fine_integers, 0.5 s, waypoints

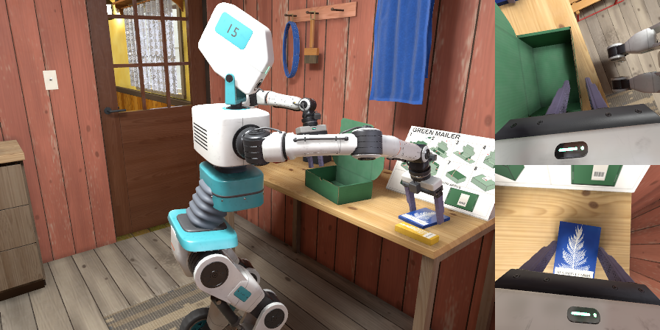R 671 -336 778, 34 4 -94, 11 -99 0, 102. L 456 68 885, -1 -34 -94, -100 0 1, 39. Base. Camera -404 -1256 1357, 36 89 -29, 92 -38 -1
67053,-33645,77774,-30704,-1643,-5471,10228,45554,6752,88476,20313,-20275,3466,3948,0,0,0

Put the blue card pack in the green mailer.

63824,-30564,83872,-30196,-4046,-4342,9239,47017,17690,88234,24446,-17078,3808,7690,-56,-8,4
